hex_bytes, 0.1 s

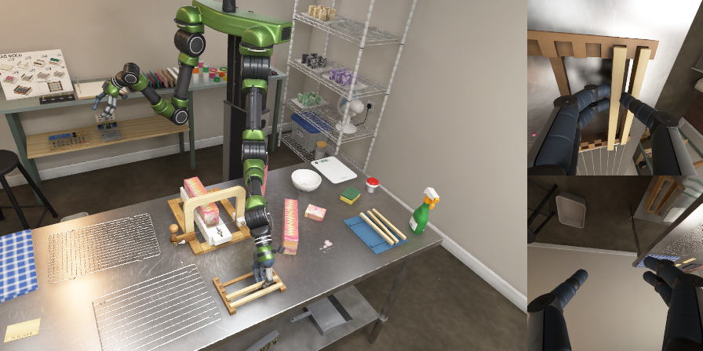R -708 777 1531, -43 77 -48, 75 0 -66, 79, tips 0 -48 146, 12 48 147, -12 48 147. L 82 1040 807, 1 96 -27, 47 -24 -85, 9, tips 0 14 145, 12 -13 146, -12 -13 146. Base. Camera 1078, 5 58 81, 100 -8 0

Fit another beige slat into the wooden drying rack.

8008008008008008005FA8008008008008008008008008007FD7FC7FD800800800EAF8008238088007D88078007E0807800800800
